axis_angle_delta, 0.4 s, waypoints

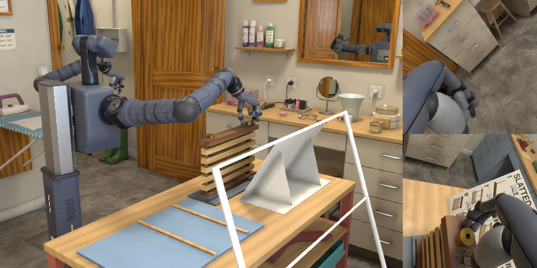R 523 -473 260, -1 0 -100, 92 -39 -1, 33, tips 15 23 124, 24 71 125, 6 71 125, -10 40 66, -22 40 59. L 422 430 274, 3 0 -100, -100 3 -3, 0, tips 21 -44 80, 17 -47 124, 6 -44 74, -10 -40 66, -22 -39 60. Base. Camera -773 -1714 687, 62 74 -26, 77 -64 0

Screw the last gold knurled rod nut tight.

right position: 0.1 -0.1 -0.1; rotation: 0.00 -0.01 1.00 47.1; gripper: 3.2; thumb: -0.1 0.0 0.0; index: 0.0 -0.1 0.0; middle: 0.0 0.0 0.0; ring: 0.0 0.0 -0.1; little: 0.1 -0.1 0.1
left position: 0.0 0.0 0.0; rotation: 0.99 -0.16 0.06 0.3; thumb: 0.0 0.0 0.0; index: 0.0 -0.1 0.0; middle: 0.0 0.1 0.1; ring: 0.0 0.0 0.1; little: 0.0 0.0 0.0
base: 0.0 0.0 0.1
